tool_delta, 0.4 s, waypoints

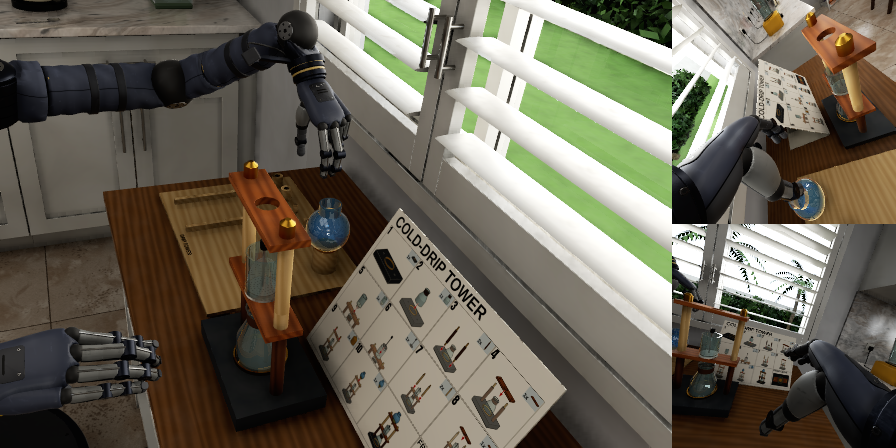R -200 522 469, 48 73 49, 82 -57 5, 96, tips 15 -12 123, 21 106 124, 4 106 125, -13 107 122, -28 104 102. L 13 504 977, 0 100 -1, -58 1 81, 72, tips 15 -4 125, 24 -90 126, 7 -90 126, -10 -40 66, -22 -39 60. Base. Camera 1562, 6 55 84, 99 -10 0

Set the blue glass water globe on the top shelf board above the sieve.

R500500500 L429529583499500488499t500500500i500500500m500500500r500500500l501500499 B500500500
